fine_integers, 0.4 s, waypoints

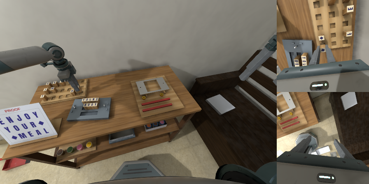R 388 -472 325, 0 0 -100, -30 -96 0, 102. L 632 373 72, 1 0 -100, 98 19 1, 23. Base. Camera 132 -5 584, 65 -4 -76, -6 -100 0
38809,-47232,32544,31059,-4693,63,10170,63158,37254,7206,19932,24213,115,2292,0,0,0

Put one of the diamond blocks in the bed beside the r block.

38796,-47258,32549,31064,-4694,71,10170,56273,35157,11876,20867,22919,709,1458,-2,-4,2
